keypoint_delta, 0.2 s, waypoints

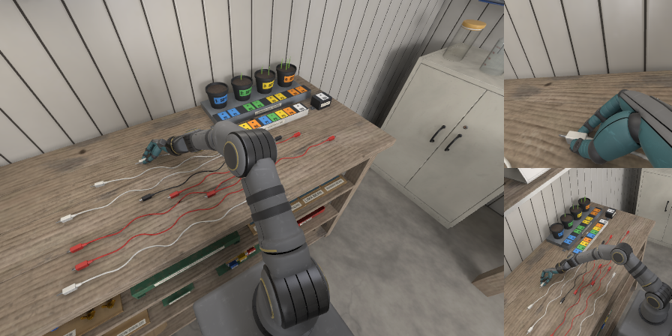R -370 562 535, -72 56 -42, -50 0 86, 1, tips 14 28 104, 14 47 105, 5 37 60. Base. Head -30 49. Camera 571, 0 75 66, 100 0 0

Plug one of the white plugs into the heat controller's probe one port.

R494486496499500504503500496t500520493i503482492m500500498 B500500500
